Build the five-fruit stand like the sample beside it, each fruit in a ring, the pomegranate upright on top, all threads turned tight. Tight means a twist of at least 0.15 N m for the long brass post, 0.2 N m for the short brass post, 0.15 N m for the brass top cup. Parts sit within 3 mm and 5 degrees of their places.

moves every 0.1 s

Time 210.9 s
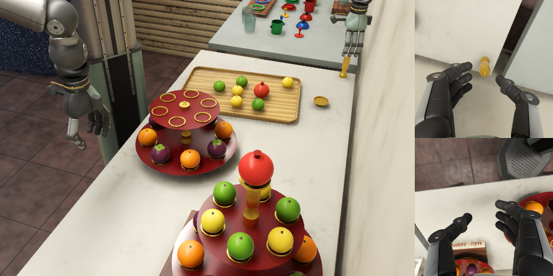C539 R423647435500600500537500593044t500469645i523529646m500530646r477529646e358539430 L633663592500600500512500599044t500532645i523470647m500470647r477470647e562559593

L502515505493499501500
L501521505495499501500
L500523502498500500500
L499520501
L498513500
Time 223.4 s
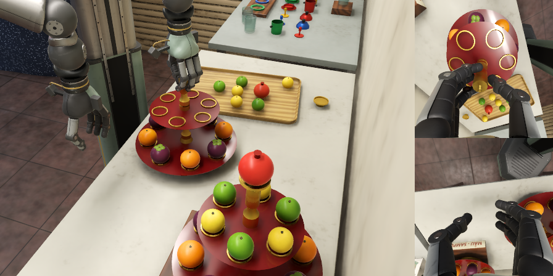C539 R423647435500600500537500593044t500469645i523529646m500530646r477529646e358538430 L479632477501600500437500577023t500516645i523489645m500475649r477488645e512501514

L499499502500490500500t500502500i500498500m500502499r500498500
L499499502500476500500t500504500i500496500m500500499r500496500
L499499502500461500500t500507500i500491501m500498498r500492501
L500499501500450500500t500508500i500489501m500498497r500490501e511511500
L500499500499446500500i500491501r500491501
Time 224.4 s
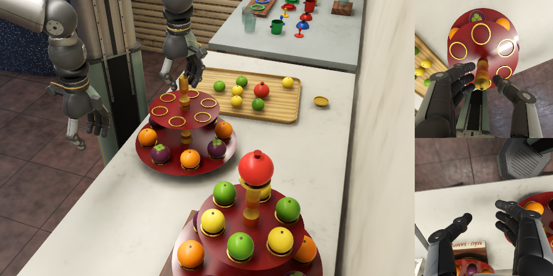C539 R423647435500600500537500593044t500469645i523529646m500530646r477529646e358539430 L479632476500600500430500429034t500526645i523476646m500474647r477476646e523512515

L501499501500444500500
L501499501500444500500
L502500501500444499500
L502500501500445499500e506512500
L501499502500446500500
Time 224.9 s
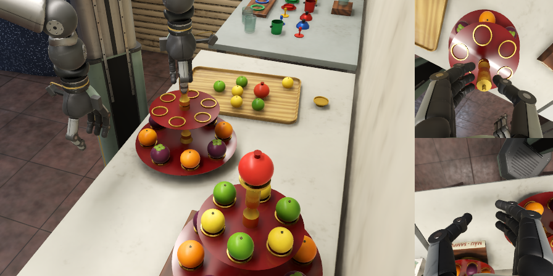C539 R423647435500600500537500593044t500469645i523529646m500530646r477529646e358539430 L480632476500600501516500401033t500526645i523476646m500475647r477476646e528520516

L501499502499445500500
L502499502499445500500
L501500502500445500500e506511501
L501500502500445500500
L501499502500446500500
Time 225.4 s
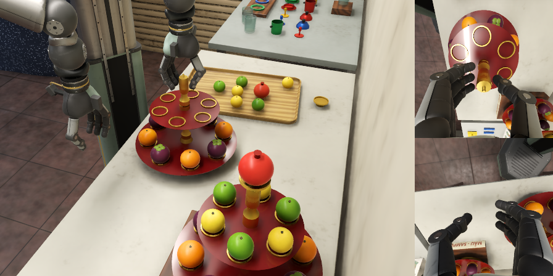C539 R423647435500600500537500593044t500469645i523529646m500530646r477529646e358538430 L480632476500600500593500463033t500526645i523476646m500475647r477476646e532527517

L501499503500444500500e504510501
L500499503500444500500e500500500
L500500503500445500500
L500499503500445500500e500500500
L500499503500445500500e500498500
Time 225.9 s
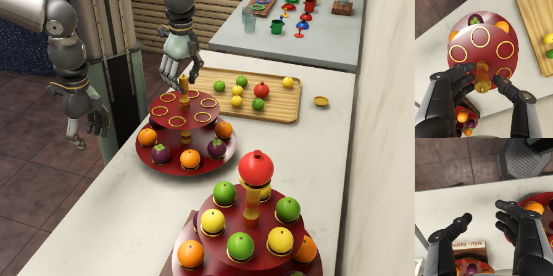C539 R422647435500600500537500593044t500469645i523529646m500530646r477529646e358539430 L480632477500600501579499562033t500526645i523476646m500475647r477476646e533529517

L499499502499444500500e501503500
L499500503500444500500e501503500
L499499503500447500500t500499500i500501500m500502500r500501500e498498499
L499499502500456500500t500495500i500505500m500505500r500504500
L499500502500468500500t500492500i500508500m500509500r500508500
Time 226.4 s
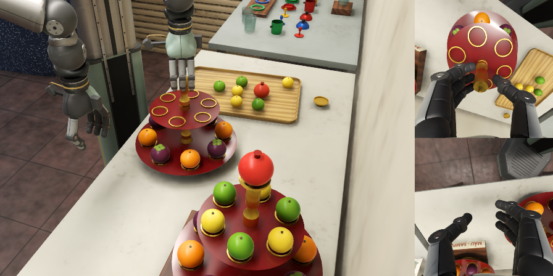C539 R422647435500600500537500593044t500469645i523529646m500530646r477529646e358539430 L479632477500600501488499599031t500524645i523478646m500476647r477478646e533529517

L500500502500482500500t500498500i500500501m500501499r500500501
Lt500498499i500499500m500502499r500499500
Lt500495497i500500499m500504498r500500499
Lt500489496i500505498m500508498r500505498
Lt500490496i500505498
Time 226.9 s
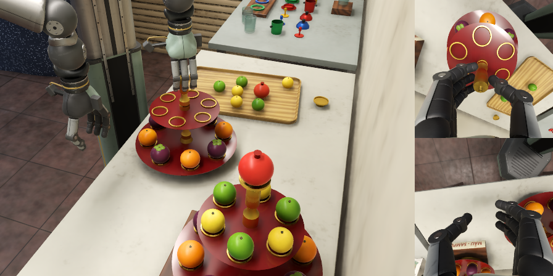C539 R423647435500600500537500593044t500469645i523529646m500530646r477529646e358539430 L479632477500600501478500598022t500516642i523482646m500477647r477481645e533531517

L500499502t500490497i500506499m500511498r500506499
L500499502500502500500i500505499m500512497r500505499
L501499502499512500500e499495500
L501499502500524500500t500492498i500503500m500513497r500503500
L501499501500538500500m500514497
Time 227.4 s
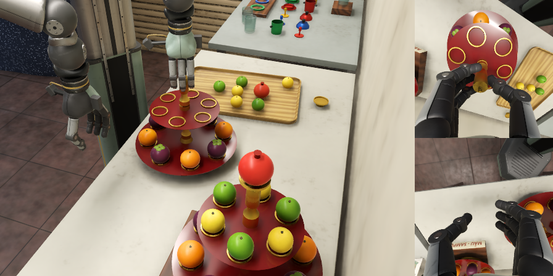C539 R423647435500600500537500593044t500469645i523529646m500530646r477529646e359538430 L480632477501600500496500600020t500514642i523487644m500477647r477487644e533529517

L502499501500549500500i500502500r500502500e497489500
L502500501500555500500t500491496i500502499m500515496r500502499
L501500501500555500500t500490496i500502499r500502499e494485499
L500500500500556500500
L500500500500555500500r500501500
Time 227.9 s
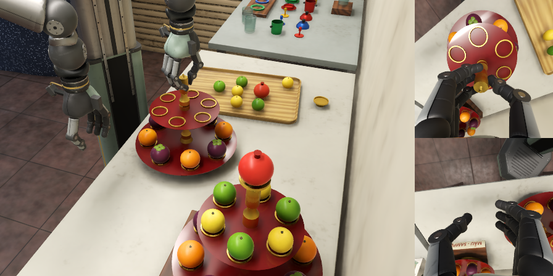C539 R423647435500600500537500593044t500469645i523529646m500530646r477529646e359539430 L481632477501600500581500558019t500514643i523490644m500477648r477489644e530522517

L499500500500555500500i500501500e492488498
L498500500501555500500
L498500501501556500500
L498500501500555501500e490486498
L497500501500555501500
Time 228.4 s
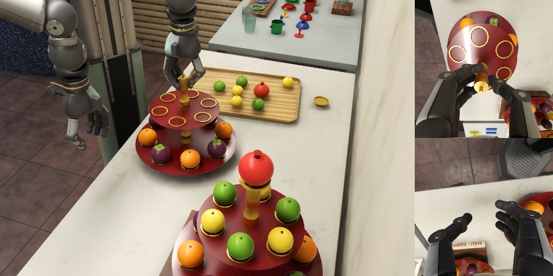C539 R423647435500600500537500593044t500469645i523529646m500530646r477529646e358539430 L481632476500600500587500451019t500515643i523490644m500478647r477490644e526515516

L496500502500556500500
L496500502500555500500
L496501503500556500500e486488497
L496501503500555500500m500512496e485487497
L496501504501555500500e486488497
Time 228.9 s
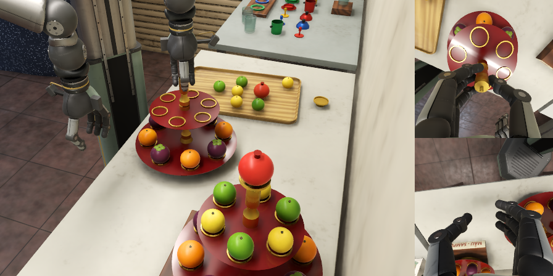C539 R423647435500600500537500593044t500469645i523529646m500530646r477529646e358539430 L481632475501600499502499400020t500516643i523490644m500479647r477490644e519507515

L496501504501556501500e494498497
L496501505501555501500e497500498
L497501505500555500500e501503499
L497501506500555500500e498501498
L497501506501556500500e500503498
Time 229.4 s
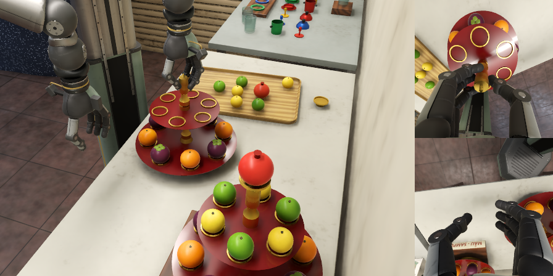C539 R423647435500600500537500593044t500469645i523529646m500530646r477529646e358538430 L480632475500600500421500439020t500515643i523490644m500478647r477490644e517505514

L498501506501555500500e499501499
L499501506500555501500e502503500
L500500506500556500500m500515496e499500499
L500500506500556500500e501503499
L501501506501553500500t500492497m500511497e499501499
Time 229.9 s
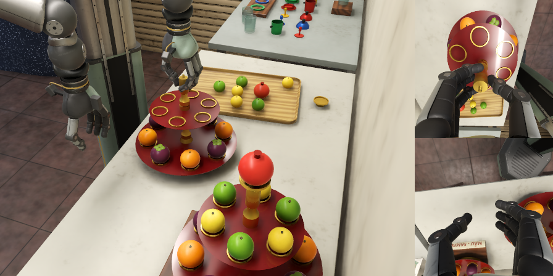C539 R422647435500600500537500593044t500469645i523529646m500530646r477529646e359538430 L479632476500600500412500547020t500514643i523490644m500477648r477490644e516505514

L501501505501544500500t500498499m500504499
L501501504500531500500t500501500m500500499
L501500503500517500500i500499500m500500499r500499500
L501500502500504500500t500502500i500498500m500500499r500498500
L500500501500489500500m500500501
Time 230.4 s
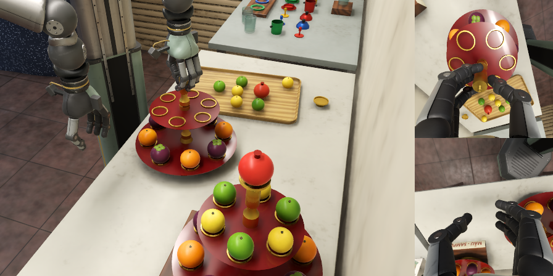C539 R423647435500600500537500593044t500469645i523529646m500530646r477529646e359538430 L479632477501600500436500577023t500515643i523490644m500475647r477489644e514503514

L500500501500475500500t500504500i500496500m500498500r500496500
L500499501500461500500t500507501i500491501m500496500r500491501
L500499500500451500500t500508501i500489502m500497499r500490502
L500499500499445500500t500507501i500490502m500500499r500491502
L500499500499445500500m500502500r500494502
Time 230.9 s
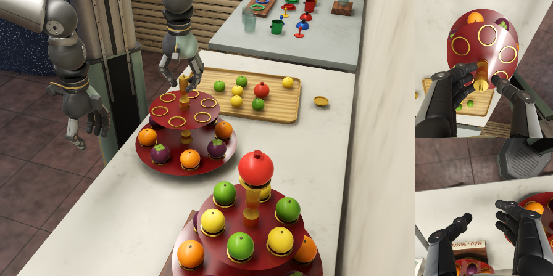C539 R423647435500600500537500593044t500469645i523529646m500530646r477529646e359538430 L479632477500600500401500513033t500523644i523479645m500472647r477480646e520509515

L500499500500444500500t500503501m500503500e510514500
L501500500500444500500t500502501i500498501m500503500
L501500501500445500500r500499500
L501499501500445500500r500499500
L502499501500444500500e508513501
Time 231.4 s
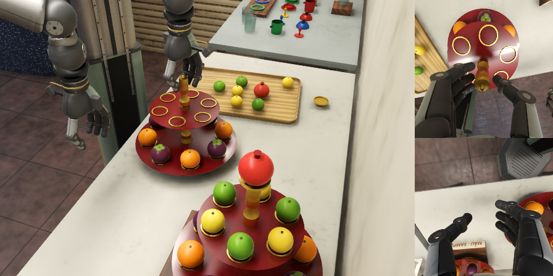C539 R423647435500600500537500593044t500469645i523529646m500530646r477529646e358539430 L479632476500600501448500415033t500526645i523476647m500475647r477476647e526517515

L502499501500445500500
L501499501500445499500
L501500502500445499500
L502500502499445500500e507513502
L502499502499445500500
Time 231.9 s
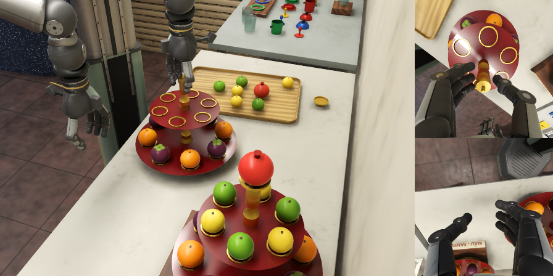C539 R422647435500600500537500593044t500469645i523529646m500530646r477529646e358539430 L480633476500600500537500407033t500526645i523475647m500475647r477476647e531524516

L501499502500444500500
L501499503500444500500
L501500503500446500500e506511502
L501499503500445500500e500500500
L500499503500445500500e500498500
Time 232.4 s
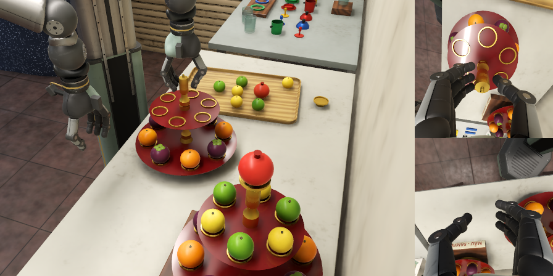C539 R423647435500600500537500593044t500469645i523529646m500530646r477529646e358539430 L481632477500600500599500485033t500526645i523475647m500475647r477476647e533529517

L499499503500445500500e501502500
L500500503500444500500e500499500
L500499503500443500500
L499499503500444500500e500499500
L499500502500445500500e499499499
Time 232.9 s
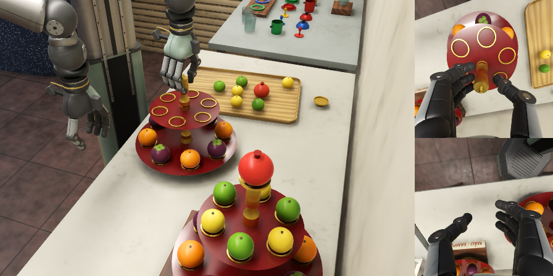C539 R423647435500600500537500593044t500469645i523529646m500530646r477529646e359539430 L480632477500600500554500584033t500526645i523475647m500475647r477476647e533529517

L499499501500445500500
L498500502500446500500t500498500i500502500m500502500r500502500e502509500
L499499502499456500500t500495500i500505500m500506500r500505500
L500499502499468500500t500492500i500509500m500509500
L500499502500483500500t500495500i500505500m500501500r500505500
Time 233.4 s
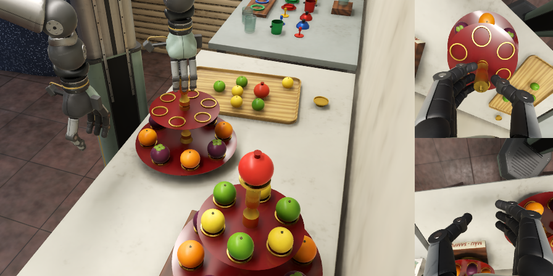C539 R423647435500600500537500593044t500469645i523529646m500530646r477529646e358539430 L479632477500600500478500598026t500521645i523481647m500477648r477480647e534532518

Lt500495500i500505500m500500499r500505500
Lt500496500i500504500r500505500
Lt500499500i500501500m500505499r500501500
Lt500495498i500502499m500508499r500501499
Lt500491496i500504498m500510498r500503498
Lt500488495i500506498m500512497r500505498
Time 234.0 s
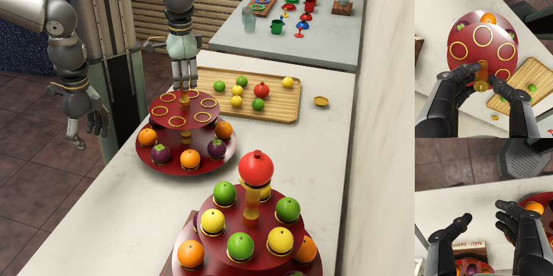C539 R423647435500600500537500593044t500469645i523529646m500530646r477529646e358539430 L479632477500600500477500597021t500515644i523486646m500477647r477485645e534533517

L500500502500504500500i500505498
L501499502500515500500t500489496i500505499m500513497r500504499
L501499501500528500500m500514496r500503499
L501499501500542500500e497490499
L501499500500551500500
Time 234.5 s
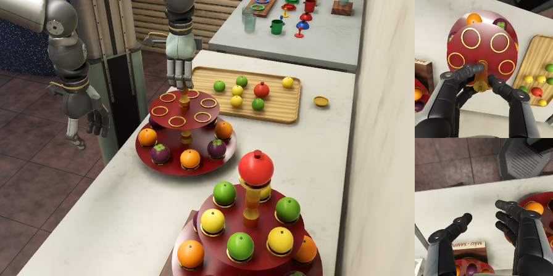C539 R423647435500600500537500593044t500469645i523529646m500530646r477529646e358539430 L480632477500600500517500599020t500514644i523492644m500477647r477490644e533530517

L501500500500554500500t500490496r500501500
L500500500500555500500t500491496e494486498
L499499500500556500500t500491497m500513497r500500501
L499500500500556500500i500499501
L499500500500555500500t500491497i500499500m500512497r500499500e493488498
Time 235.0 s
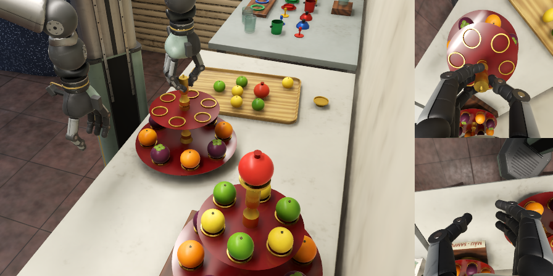C539 R423647435500600500537500593044t500469645i523529646m500530646r477529646e358539430 L481632477501600500596499527020t500515644i523492645m500478648r477490645e531524517

L498500500500556500500t500492497i500499500m500511497r500499500
L497500501501555500500i500499500m500510497
L497500501501556501500t500493497e490487497
L497500501500556501500t500492497
L497500502500556500500
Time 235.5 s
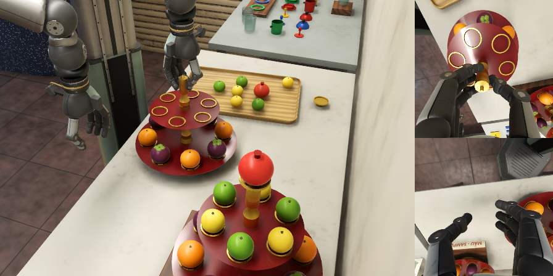C539 R423647435500600500537500593044t500469645i523529646m500530646r477529646e358538430 L481632476500600500572500431020t500516644i523491645m500479647r477489645e526516516

L496500502500556500500t500490496e488487497
L496500502500556500500e486486497
L496500503500556500500e487487497
L496500504501555501500e487489497
L496501504501556501500e486489497
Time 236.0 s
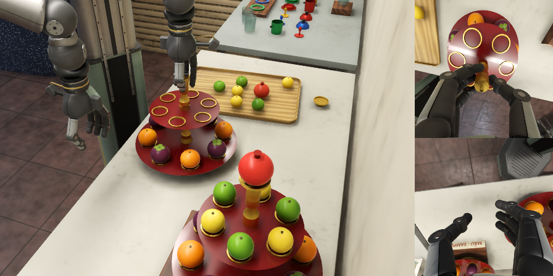C539 R423647435500600500537500593044t500469645i523529646m500530646r477529646e358538430 L480632475500600500477500403020t500516644i523491645m500478647r477489645e519508514

L496501505500556500500e488491498
L497500505500555500500e495498498
L497500505501556500500m500511497e499500499
L498501506501555501500e500502499
L498500506501555501500e499500499
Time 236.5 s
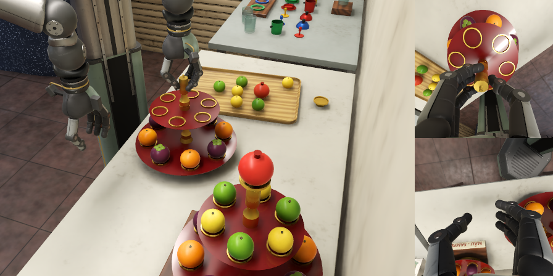C539 R422647435500600500537499593044t500469645i523529646m500530646r477529646e358539430 L479632476500600500408500461020t500515644i523491645m500478647r477489645e516505514

L499500506500556500500e501502499
L499501505500556500500e499501499
L500500505500556500500e501502500
L500500505500551500500t500495498m500507498
L500501504501540500500t500499500m500502500
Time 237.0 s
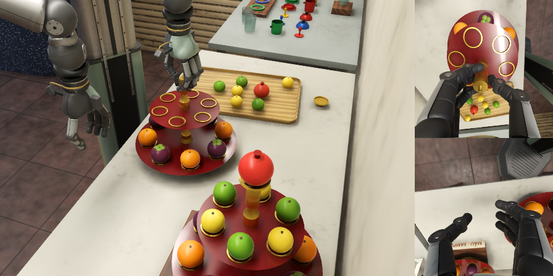C539 R423647435500600500537500593044t500469645i523529646m500530646r477529646e359539430 L479633477501600500423501564021t500515644i523491645m500476648r477489645e516505514

L501500503501526500500t500501500m500501500
L501500502500512501500t500502500i500499500m500501500r500499500
L500500502500499501500t500502500i500498500m500500499r500498500
L500500502500486500500t500502500
L500500501500472500500t500504500i500495500m500497499r500495500
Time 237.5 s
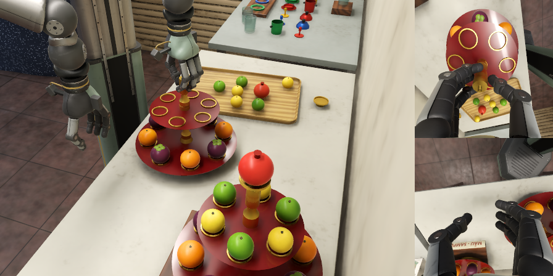C539 R423647435500600500537500593044t500469645i523529646m500530646r477529646e359539430 L479633477500600500428500570025t500517644i523490645m500474648r477488645e515504514

L499499500500457500500t500508500i500488501m500495499r500490501
L499499500500448500500t500508501i500488502r500490502
L500499500499446500500i500490502m500499500r500492502
L501499501500445500500t500504501m500502500r500495501
L501499501500445500500m500504500e509513500
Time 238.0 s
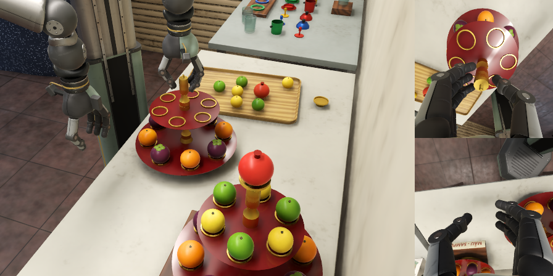C539 R423647435500600500537500593044t500469645i523529646m500530646r477529646e359539430 L479633476500600500401500484036t500525645i523477647m500471647r477477646e522511515

L500499500500446499500m500504500
L501499500500445499500i500499500
L501500500500444500500
L501500501499444500500
L502499502499445500500e506511501
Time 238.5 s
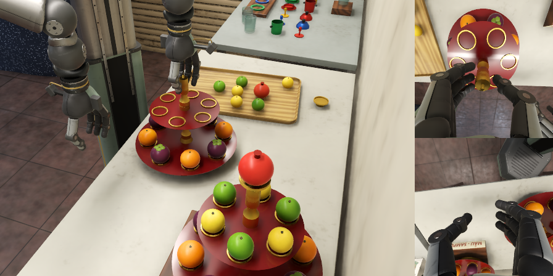C539 R423647435500600500537500593044t500469645i523529646m500530646r477529646e358539430 L479633476500600500473500404033t500526645i523476647m500475647r477476647e527519515

L502499502500445500500
L501499501500444500500
L501500502500445500500
L501499502500444500500
L502499502500445500500
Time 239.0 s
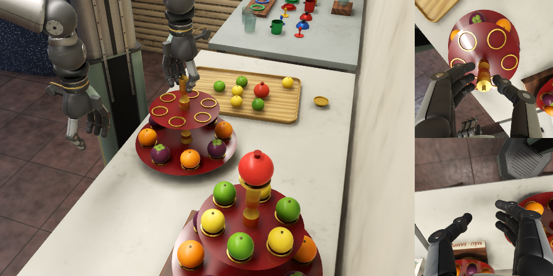C539 R422647435500600500537500593044t500469645i523529646m500530646r477529646e358539430 L480633476500600500562500421033t500526645i523476647m500475647r477476647e532526516

L501500502500445500500e504510501
L501500502500445500500
L500499503500445500500e500500500
L500499503500445500500
L500499503500444500500e500500500
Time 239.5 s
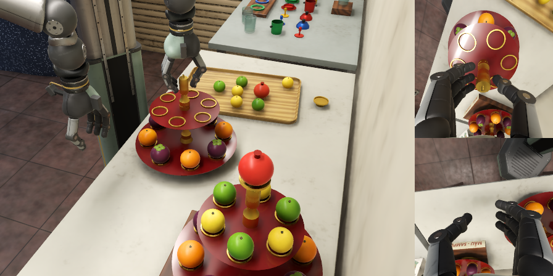C539 R422647435500600500537500593044t500469645i523529646m500530646r477529646e358538430 L480633477500600500597500524033t500526645i523476647m500475647r477476647e533530517

L500500503500445500500e498498499
L500499503500445500500
L499499503500444500500e498499499
L499499502500444500500
L499499502500445500500e501505500
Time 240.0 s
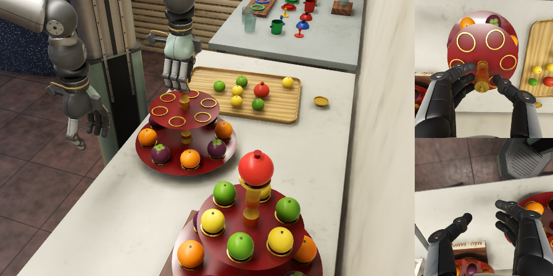C539 R423647435500600500537500593044t500469645i523529646m500530646r477529646e358539430 L480633477500600501528499596033t500526645i523476647m500475647r477476647e533530517

L499500502500449500500t500497500i500503500m500503500r500503500
L500499501499460500500t500495500i500507500m500507500r500506500
L500499502500472500500t500495500i500505500m500510500r500509500
L500499502500487500500t500495500i500505500m500501500r500505500
Lt500495500i500505500r500505500
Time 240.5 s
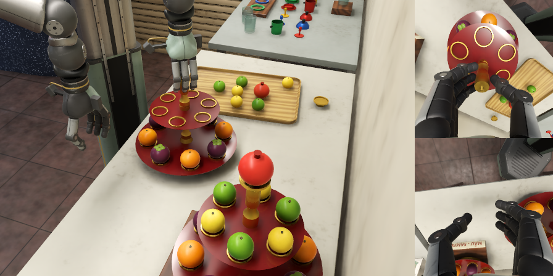C539 R423647435500600500537500593044t500469645i523529646m500530646r477529646e358539430 L479633477500600500475500597025t500520645i523482647m500478648r477483647e534533517

Lt500495500i500505500m500499499r500503500
Lt500498499i500501499m500505498r500501499
Lt500495498i500502499m500509498r500502499
Lt500490495i500504498m500512497r500505498
L501500502500505500500t500488495i500505498m500512497r500506498
L501499502500515500500t500488495i500505498m500513497r500506498
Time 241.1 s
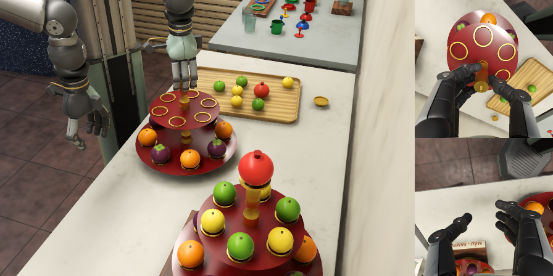C539 R423647435500600500537500593044t500469645i523529646m500530646r477529646e358539430 L479633477500600500478500598020t500516643i523487645m500478647r477489645e534533517

L502499502500528500500e497491499
L502499502500542500500
L502499501500552500500m500515496
L502499501500555500500t500490496i500501500
L502499501500556500500e495486499
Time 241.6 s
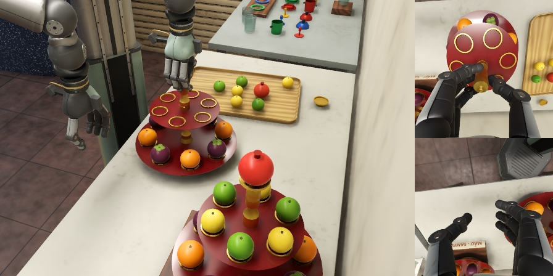C539 R423647435500600500537500593044t500469645i523529646m500530646r477529646e359539430 L480633477500600500554500584020t500515643i523490644m500478647r477492644e533528517

L501499501500555500500
L501499501500555500500
L501500501500555500500e493487498
L500500500500556500500
L499499501500555500500t500491496m500514496
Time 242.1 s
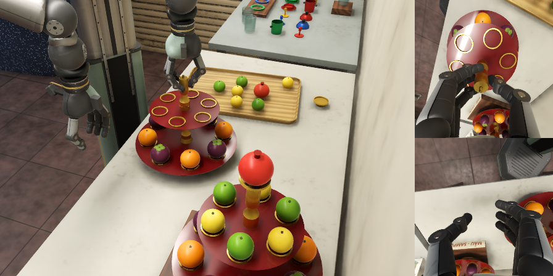C539 R423647435500600500537500593044t500469645i523529646m500530646r477529646e358539430 L481633476500600500600500496020t500515644i523491644m500478647r477492644e530521517

L499500501500555500500e489486497
L499500501500555500500t500490497r500500501
L499499501500556500500
L498500502500555500500
L498500502500556500500e486486496
